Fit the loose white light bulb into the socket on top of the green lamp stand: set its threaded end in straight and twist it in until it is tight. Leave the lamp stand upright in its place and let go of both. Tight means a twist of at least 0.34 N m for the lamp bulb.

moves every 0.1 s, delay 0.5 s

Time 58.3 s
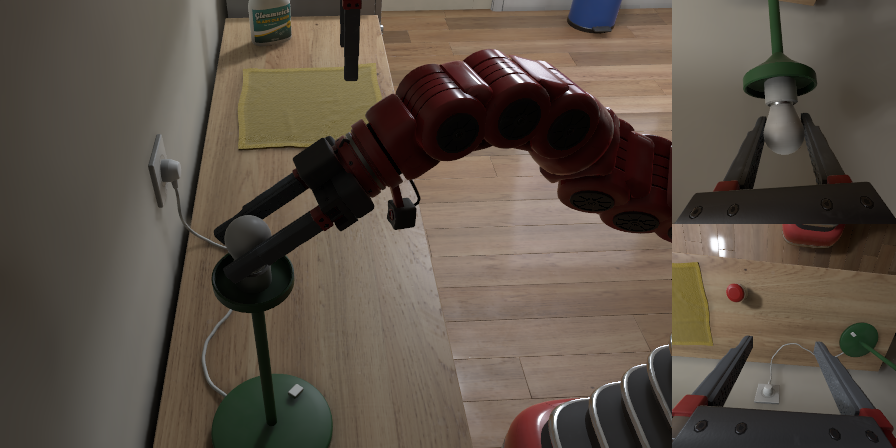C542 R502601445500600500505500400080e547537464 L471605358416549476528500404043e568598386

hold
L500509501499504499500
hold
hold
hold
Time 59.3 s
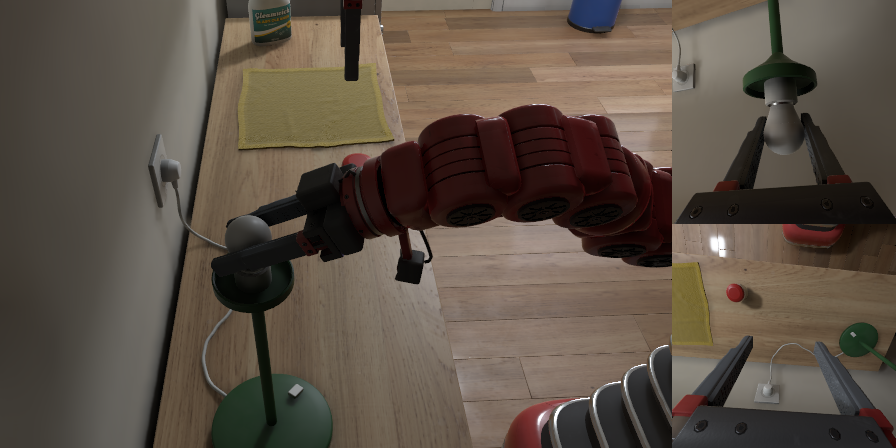C542 R502601445500600500505500400080e547537463 L471605361413549512486500401043e568599369

L501509503499516498500
L501509503499516499500
L502509503499516499500
L502509503499516499500
L502509503499516499500
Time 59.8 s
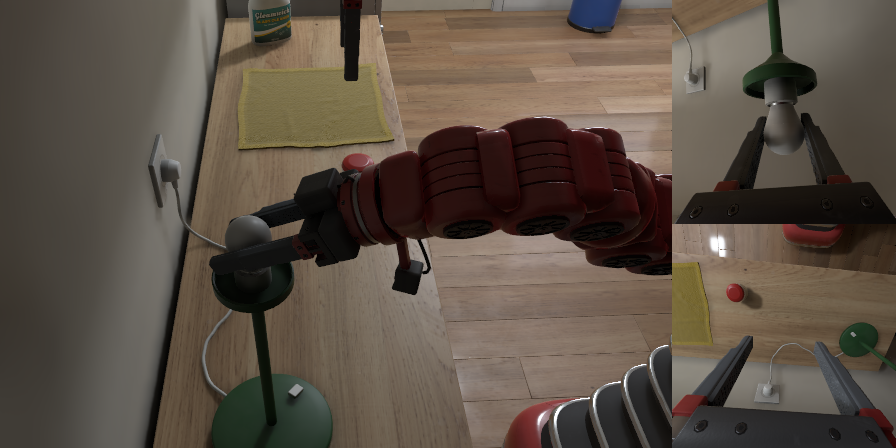C542 R502601445500600500505500400080e547537463 L471605362416549523474499404043e567598363

L502509503499516499500
L502509502499515499500
L502509502499511499500
hold
L500509500
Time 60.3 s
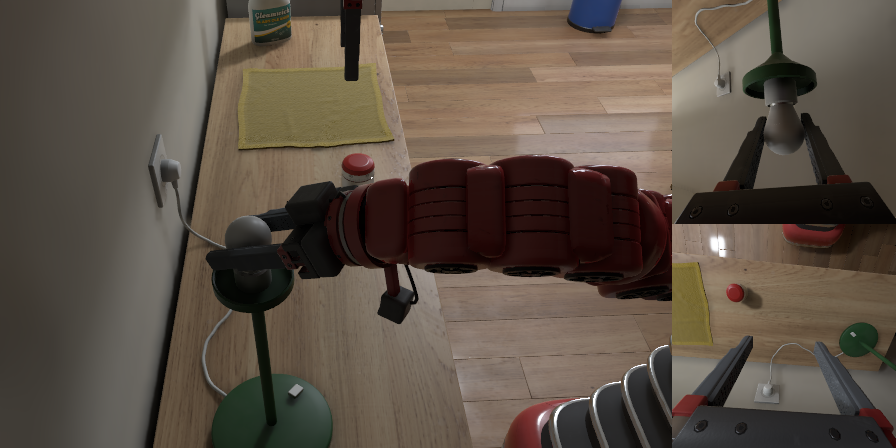C542 R502600445500600500505500400080e547537463 L471605363423549541453499412043e564595351

hold
hold
L500509500499502499500
L501509500499505499500
L501509501499509499500
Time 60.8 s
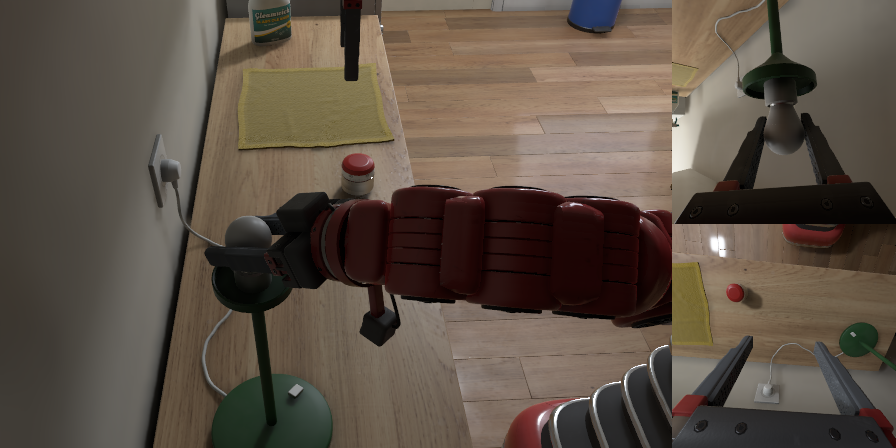C542 R502601445500600500505500400080e547537463 L472605364429549551441499419043e563592343

L502509502499513499500
L503510502499515499500
L503510502499516499500
L503510502499516499500
L503511502499516499500
L504511502499515499500
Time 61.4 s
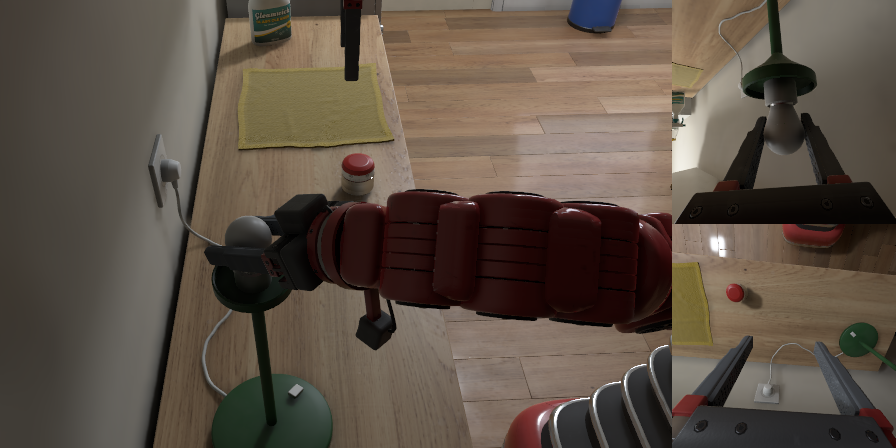C542 R502600445500600500505500400080e547537463 L472605364432549554437499422043e562591340

L503511502499515499500
L503510501
hold
hold
hold
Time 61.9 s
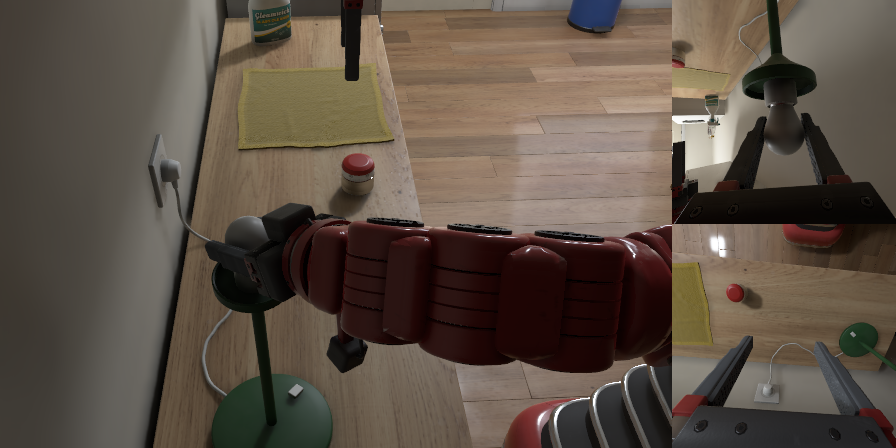C542 R502600445500600500505500400080e547537463 L473605365445549568422499438043e558581326

hold
L501505500500501499515
L501502500
L501499501
L502494501500500500500
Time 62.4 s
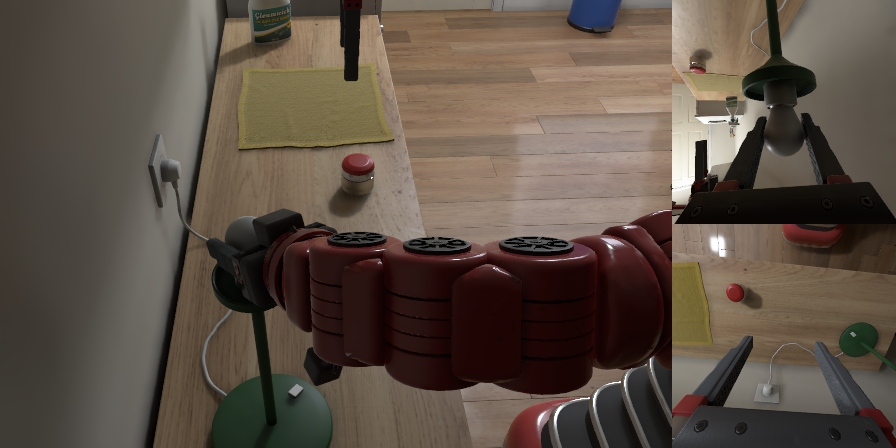C542 R502600445500600500505500400080e547537463 L474605366454549574415498448043e554573321

L504495500499496500500
L503498500499491500500e512513509
Re498496499 L500500500499483500500e510512508
L497499499500477501500e525531538
L495496498500472501500
L495493496501468502500
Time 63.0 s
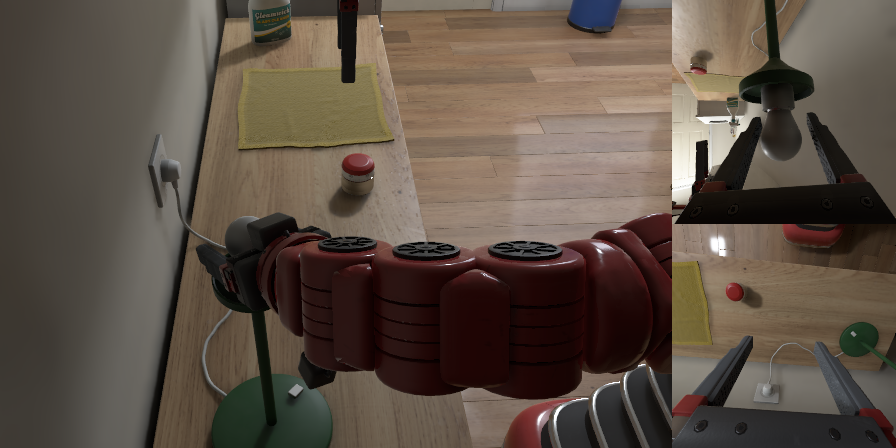C542 R501601445500600500505500400080e547537464 L473606365455550574414499448058e555574321

L495494492501466501500
L497498492501465500500
L498502491500462499500
L499504490500459499500
L500503491500457499500
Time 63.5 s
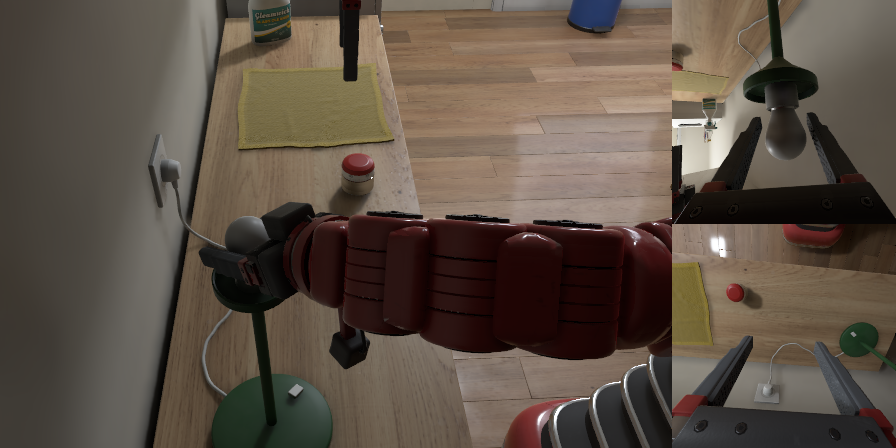C542 R502601445500600500505500400080e547536464 L472606365438551559430498428058e564585338

L501501491499455500500
L502499492499453500500
Re498500501 L503496493498458502500e498514547
L502493495498471502500e495512528
Re498498499 Le495508512
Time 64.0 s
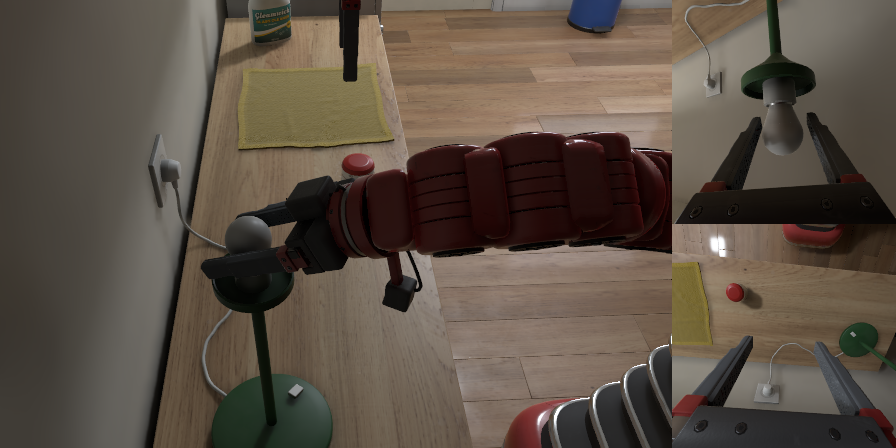C542 R502601445500600500505500400080e547536463 L471606361416551521476500403058e569590372

hold
hold
R502499499
hold
L500496501
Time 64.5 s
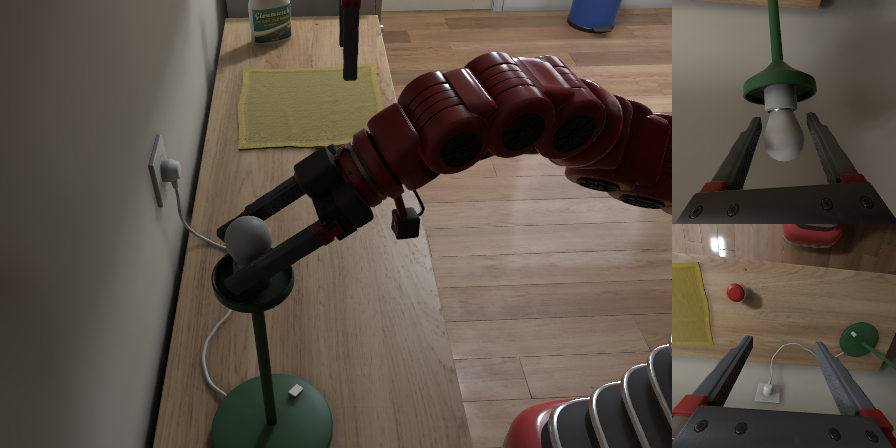C542 R502601445500600500505500400080e547537464 L471606358418551473530499405058e570594390

L500493501
L500492501
hold
hold
hold
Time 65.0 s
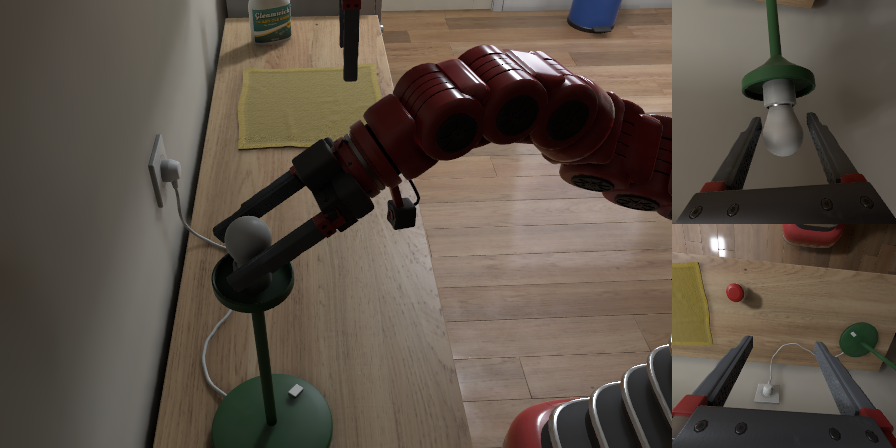C542 R502601445500600500505500400080e547536464 L471605358418550471532499405058e569594390

L502499499500500501460
L502499498500500501460
L502499498500500500460
L501499499500500500460
L501499499500500500490
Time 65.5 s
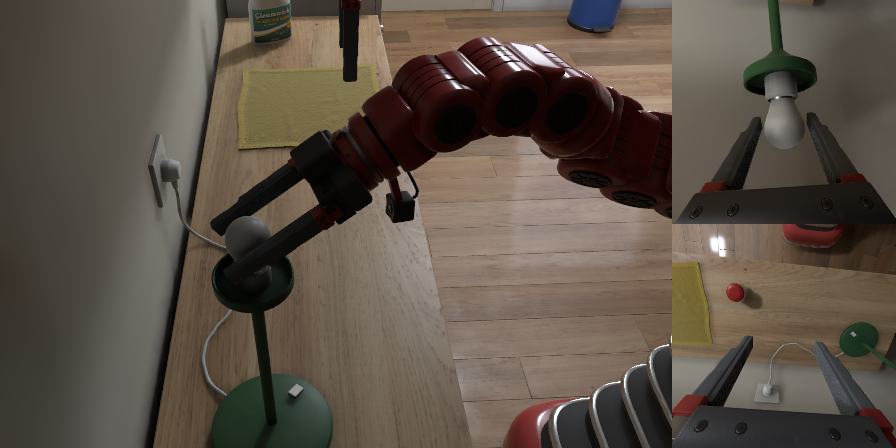C542 R502601445500600500505500400080e547536464 L471603358418550471532499405058e569593390

L501500499500500500490
L501501499500500500490
L501503499
L501504499
L500505499
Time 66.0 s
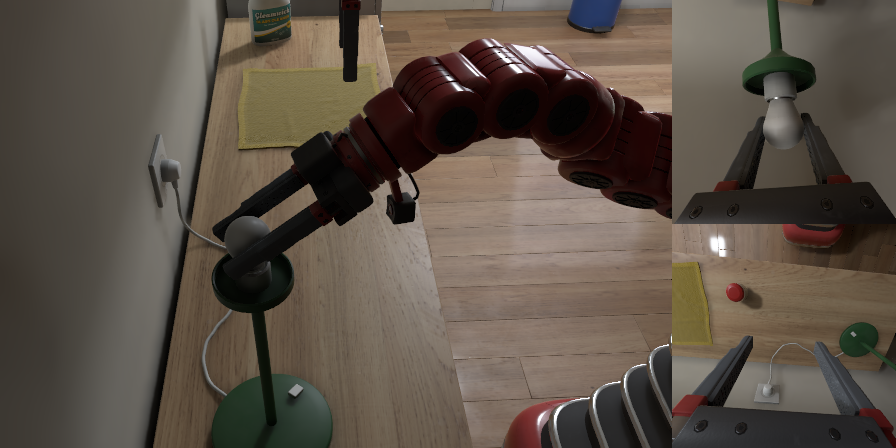C542 R502601445500600500505500400080e547536464 L471604358418550471532499405043e569593390

L500506499500502500500
L500506500500504500500
L500506501500508499500
L500506501500511499500
L500506502500513499500
L500506502500513499500
L500506501500511499500
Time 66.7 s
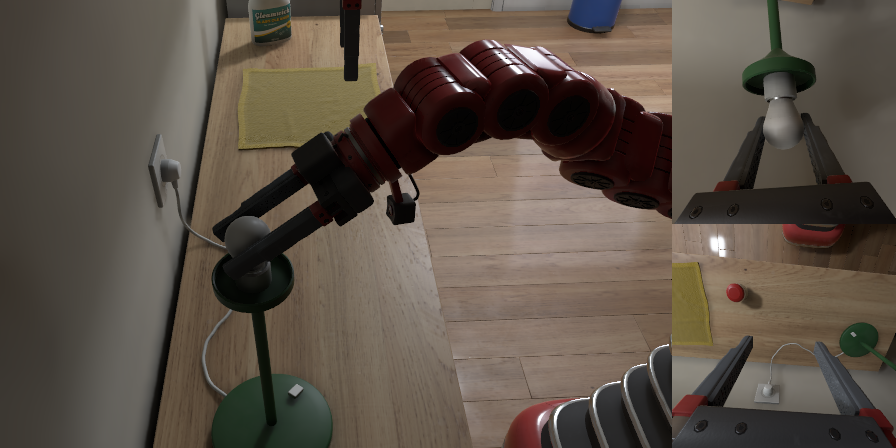C542 R502601445500600500505500400080e547536464 L471604358418549472532499405043e569594390

L500506501500508499500
L500506500500507499500
L500506500500506499500
L500506500500506499500
L500506500500506499500
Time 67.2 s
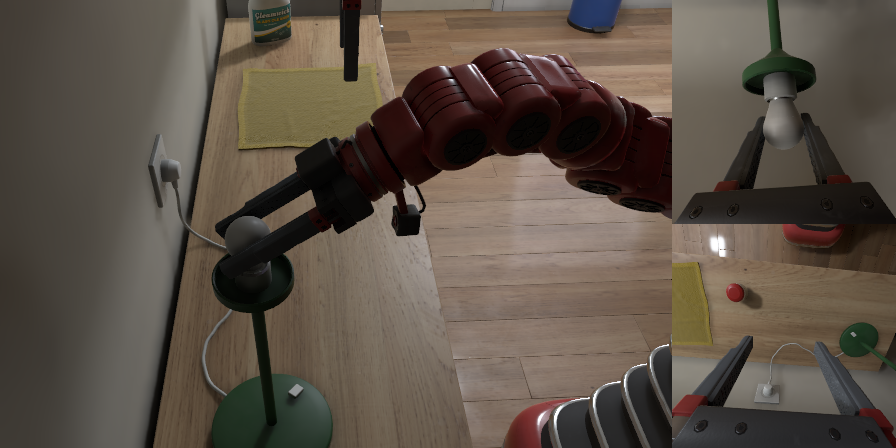C542 R502601445500600500505500400080e547536464 L471604359415549483519499402043e570593386

L500506500500506499500
L500506500500506499500
L500506500499506499500
L499506501499505499500
L499506501499505499500
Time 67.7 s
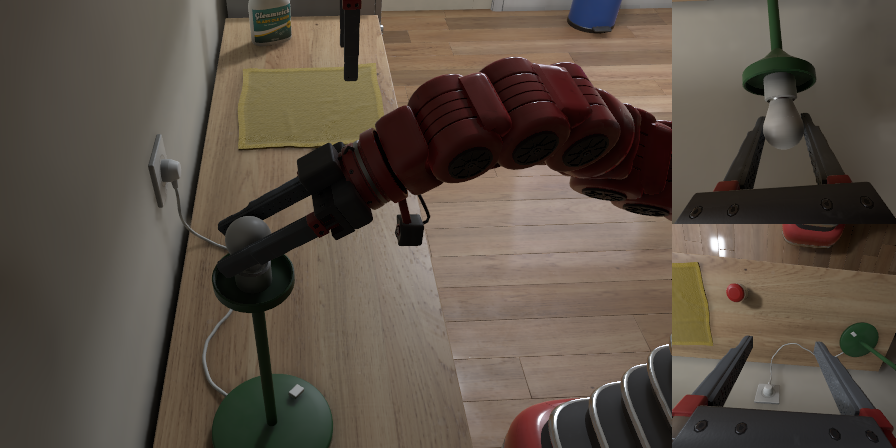C542 R502601445500600500505500400080e547536464 L471604359414549489512499401043e570593384

L499506502500506499500
L500506503500509499500
L500506503500511499500
hold
hold
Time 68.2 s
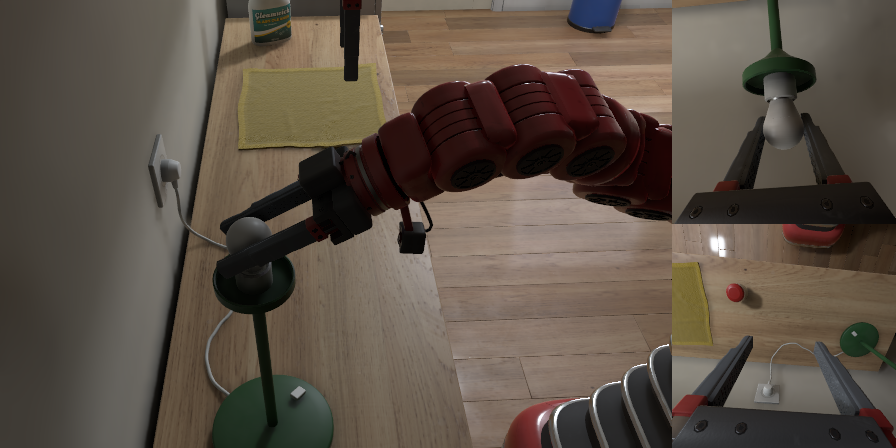C542 R502601445500600500505500400080e547536464 L471604359413550494506499400043e570593382

L500505502499504500500
hold
hold
L500505502500503499500
hold
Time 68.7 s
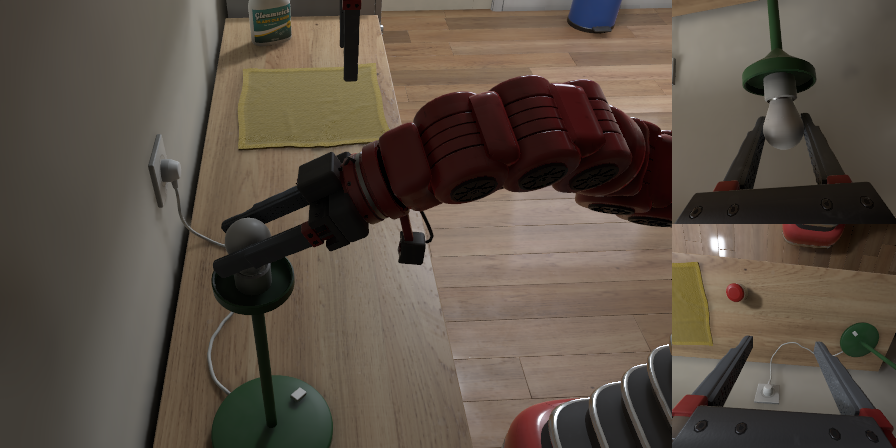C542 R502601445500600500505500400080e547536464 L471604360413550501498499400043e569593378

hold
L500503502500502499537
L501500502
L503499502
L508494500
L516490500
L524486499
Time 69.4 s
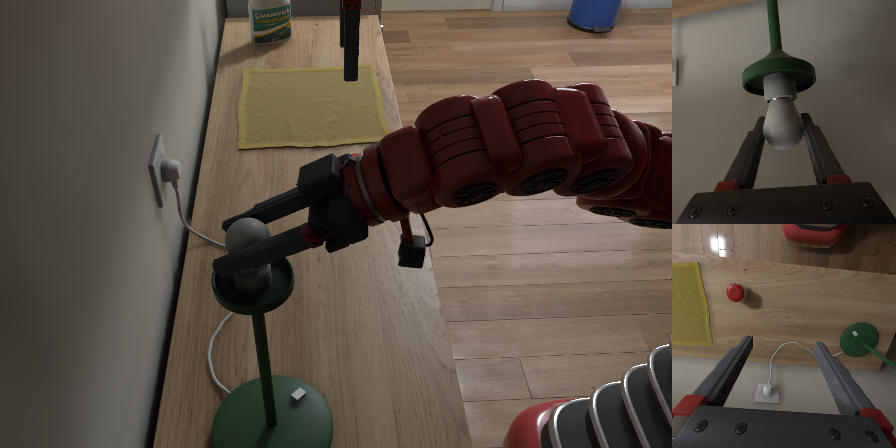C542 R502601445500600500505500400080e547536464 L471604360413549502497499400043e569593378

L533481499e511491514
L540477499
L545474498
L544473498
L537478499
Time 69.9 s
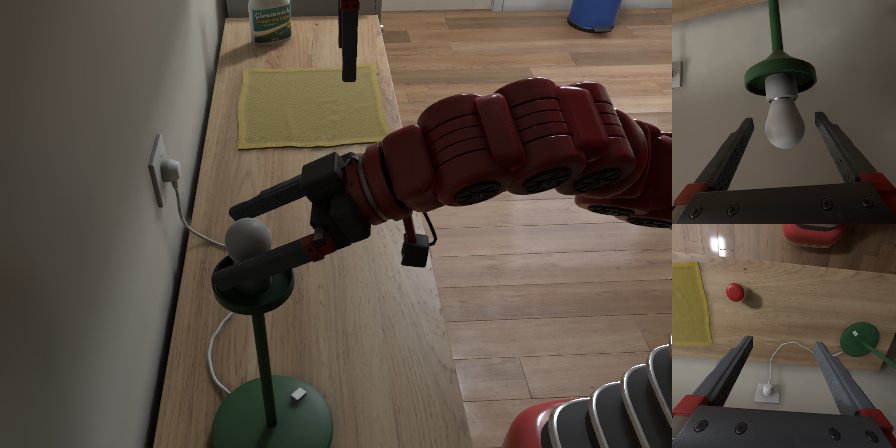C542 R502601445500600500505500400080e547536464 L473602360413550504495499400080e571592380

L526484500
L515491500
hold
hold
hold
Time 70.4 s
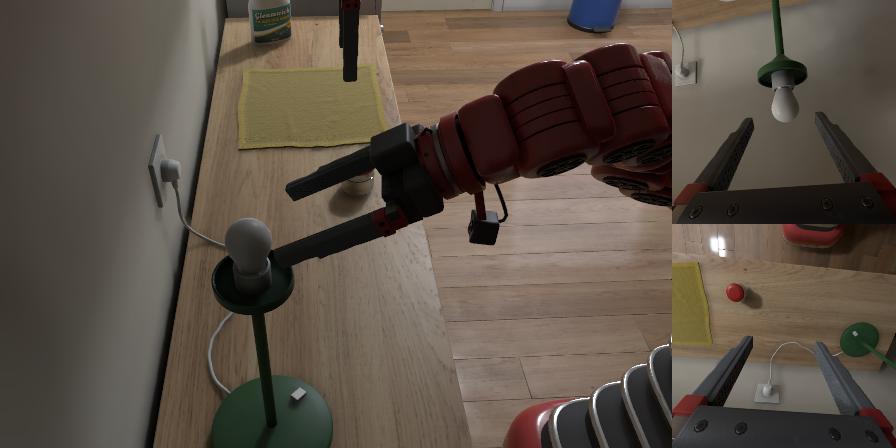C542 R502601445500600500505500400080e547536464 L490593360413550504495499400080e577588386

hold
hold
hold
hold
hold
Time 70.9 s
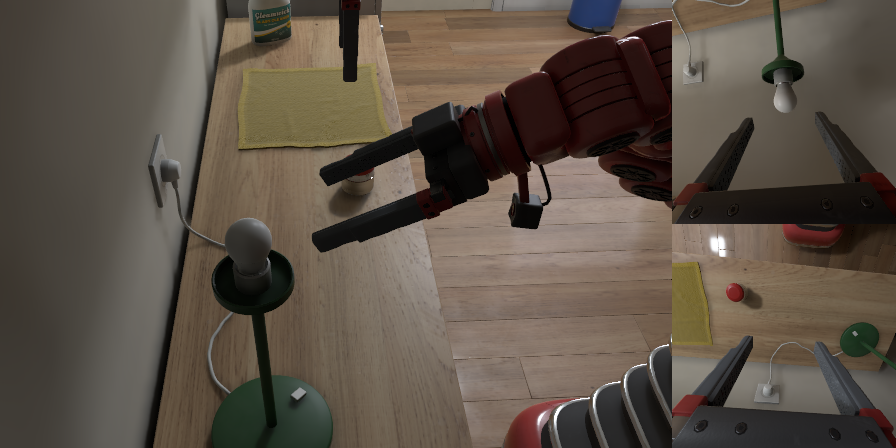C542 R502601445500600500505500400080e547536464 L494590359413550504495499400080e577588386

hold
L501499500
hold
hold
hold
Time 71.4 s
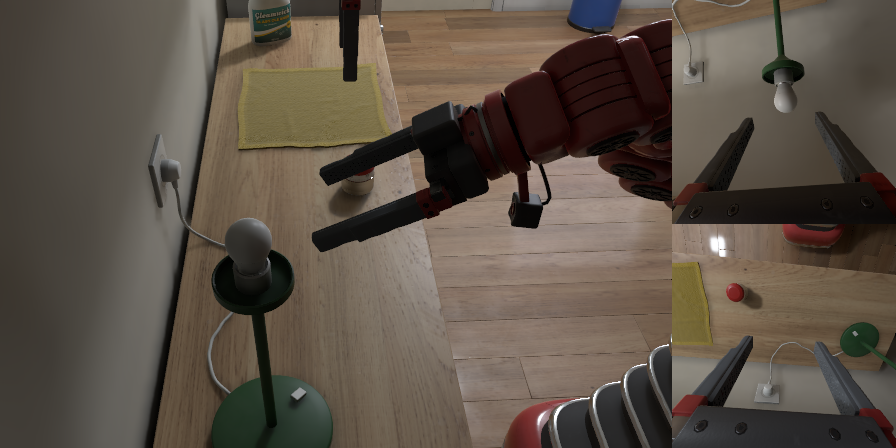C542 R502601445500600500505500400080e547536464 L494590360413550504495499400080e577588386

hold
hold
hold
hold
hold
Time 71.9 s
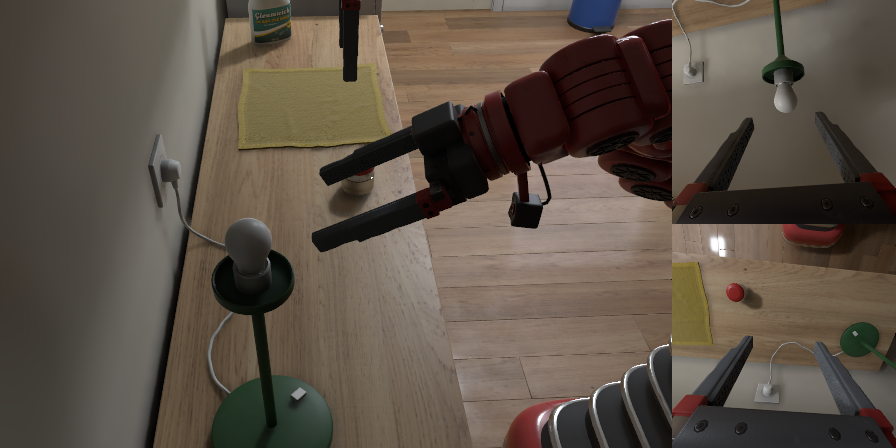C542 R502601445500600500505500400080e547536464 L494590360413550504495499400080e577588386

done
